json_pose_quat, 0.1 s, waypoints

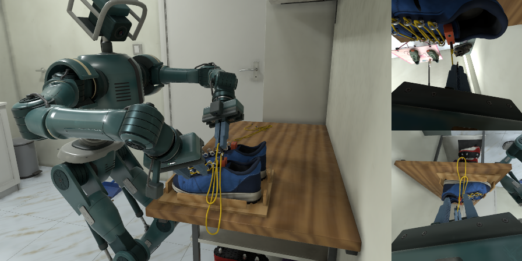R 541 -376 173, 11 74 -66, -95 -13 -30, 30. L 542 -199 181, 17 -68 -72, 94 -11 32, 4. Base. Camera 795 -931 435, -39 88 -27, 92 40 -3
{"right": {"position": [0.541, -0.376, 0.173], "rotation": [0.358, -0.726, 0.553, 0.200], "gripper": 0.030}, "left": {"position": [0.542, -0.199, 0.181], "rotation": [0.343, 0.728, 0.573, -0.156], "gripper": 0.004}, "base": [0.000, 0.000, 0.000]}

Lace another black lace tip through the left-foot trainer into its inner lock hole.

{"right": {"position": [0.541, -0.383, 0.174], "rotation": [0.361, -0.726, 0.551, 0.198]}, "left": {"position": [0.542, -0.197, 0.182], "rotation": [0.326, 0.670, 0.639, -0.191], "gripper": 0.000}}
